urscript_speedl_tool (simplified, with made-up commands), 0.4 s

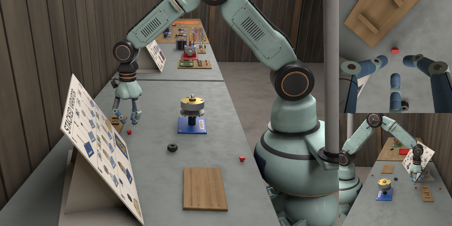R -144 449 1068, 1 100 0, 97 -1 22, 30, tips 0 -23 147, 20 11 146, -20 11 146. Base. Camera 512, 0 37 93, 100 0 0

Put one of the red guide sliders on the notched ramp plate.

speedl(in_tool([0.001, -0.001, 0.085, -0.01, 0.00, 0.03]), a=5)
rq_move(201)
set_thumb([0.000, 0.000, 0.000])
set_index([0.000, 0.000, 0.000])
set_middle([0.000, 0.000, 0.000])
set_base([0.000, 0.000, 0.000])
